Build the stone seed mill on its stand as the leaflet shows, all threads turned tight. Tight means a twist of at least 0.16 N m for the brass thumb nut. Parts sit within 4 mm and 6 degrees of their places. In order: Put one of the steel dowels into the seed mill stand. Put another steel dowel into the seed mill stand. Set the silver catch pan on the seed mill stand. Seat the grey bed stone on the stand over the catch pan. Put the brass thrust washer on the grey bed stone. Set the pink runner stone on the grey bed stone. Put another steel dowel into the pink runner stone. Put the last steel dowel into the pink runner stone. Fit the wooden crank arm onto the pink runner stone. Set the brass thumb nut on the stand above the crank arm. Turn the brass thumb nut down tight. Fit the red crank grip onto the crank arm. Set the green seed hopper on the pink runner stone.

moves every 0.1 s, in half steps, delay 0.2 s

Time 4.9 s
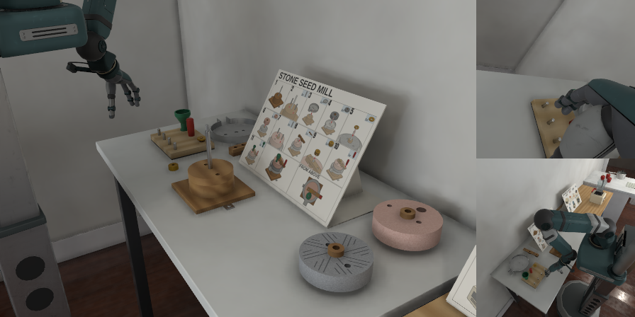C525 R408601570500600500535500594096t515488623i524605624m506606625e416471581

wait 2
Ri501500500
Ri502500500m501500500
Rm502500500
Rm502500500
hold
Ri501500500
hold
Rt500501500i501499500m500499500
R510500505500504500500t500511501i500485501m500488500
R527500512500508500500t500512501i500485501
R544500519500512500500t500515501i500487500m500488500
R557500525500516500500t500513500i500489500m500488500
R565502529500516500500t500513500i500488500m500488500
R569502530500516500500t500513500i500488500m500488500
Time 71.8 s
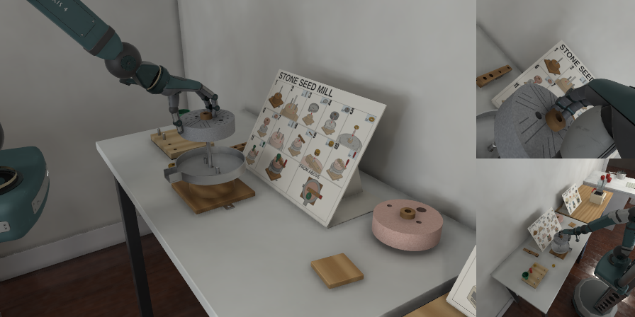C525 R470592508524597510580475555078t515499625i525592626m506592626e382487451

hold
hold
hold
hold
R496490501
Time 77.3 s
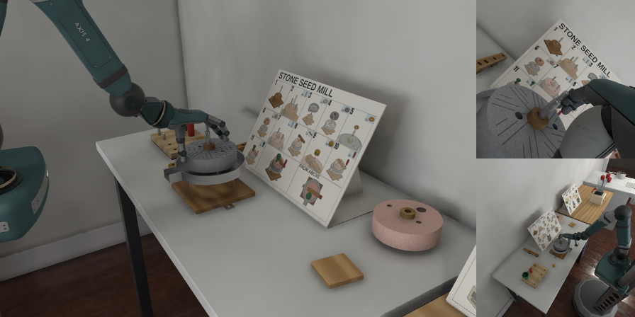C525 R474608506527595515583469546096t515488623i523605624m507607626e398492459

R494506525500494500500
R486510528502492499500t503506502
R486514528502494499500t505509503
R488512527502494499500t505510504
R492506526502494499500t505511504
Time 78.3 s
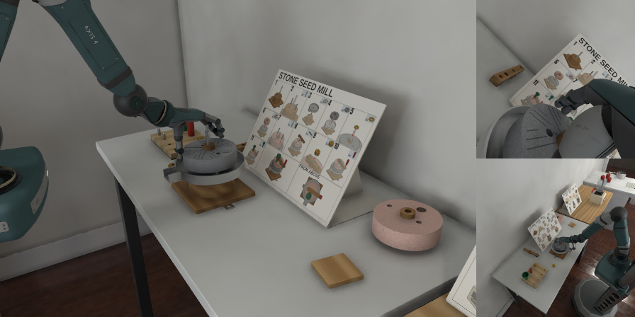C525 R470611518525595517578470555096t519485622i523606624m507607626e400494465

R491498511t496513504
R489498504501498497500t494512503
R485498501499496498500t494510502
R488498502
R494498502t495505501
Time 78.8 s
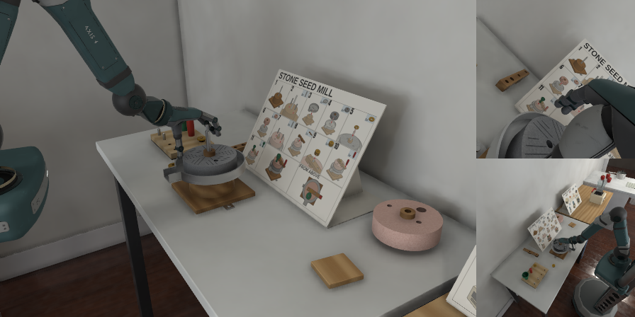C525 R467611520525595518576469557096t517493625i523606624m507607626e399494465

Rt496502500
Rt497500500
Rt497499499
Rt498498499
R500500500t498498499
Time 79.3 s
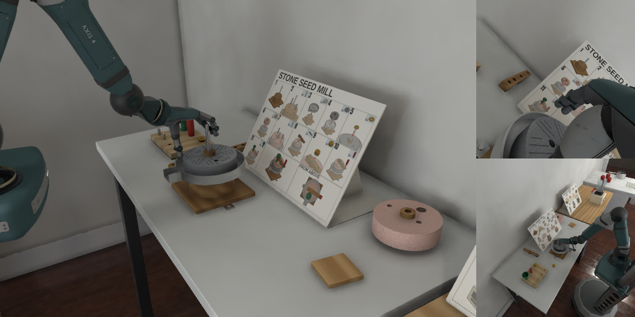C525 R466611520525595518576469557096t514494625i523606624m507607626e398494465

Rt499497499
hold
Rt501497499
Rt502497500
hold
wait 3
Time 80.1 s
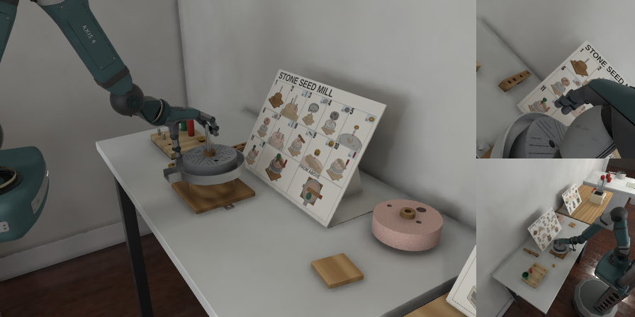C525 R466611520525595518576469557096t515488623i523606624m507607626e398494465

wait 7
R496490499
R492476501
R492464501
R494458502500498500500t500510501i500492501m500494499
R497450509t500516501i500485501m500488499
R498444526499496503500t500515501i500486501m500489500
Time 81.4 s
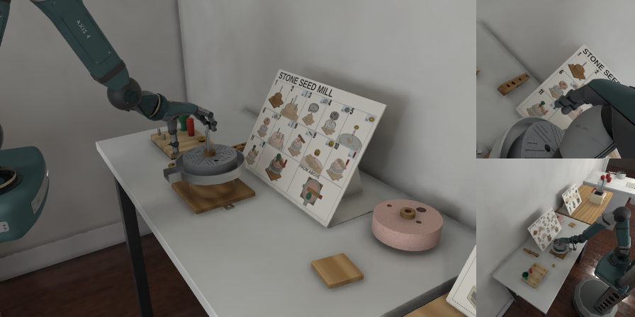C525 R465606520525595519576469557096t515488623i523606624m507607626e393491461

R498460558496490506500t500512500i500489500m500487500
R496484588492484509500t500513500i500488500m500487500
R497504604492482509500t500514500i500489500m500488500
R496514607492482509500t500511500i500489500m500488500
R493520606491484510500t500503500i500495500m500490500
